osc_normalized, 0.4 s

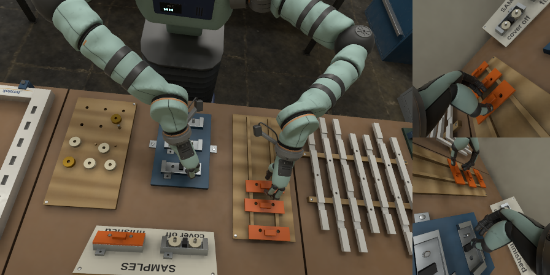R 601 58 58, -8 -5 -100, 86 50 -9, 15, tips 13 25 104, 20 53 105, 6 53 105. L 634 282 49, 0 -1 -100, -100 -3 0, 26, tips 12 -20 104, 20 -58 105, 5 -59 106. Camera 816 52 677, -44 8 -90, -5 99 11

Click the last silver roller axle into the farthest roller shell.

[-0.254, -0.450, 0.002, 0.000, -0.057, -0.650, 0.60, 0.000, 0.000, 0.000, 0.000, 0.000, 0.000, 0.000, 0.000, 0.000, -0.005, 0.000, 0.002, 0.000, 0.000, 0.000, 0.35, 0.000, 0.000, 0.000, 0.000, 0.000, 0.000, 0.000, 0.000, 0.000]
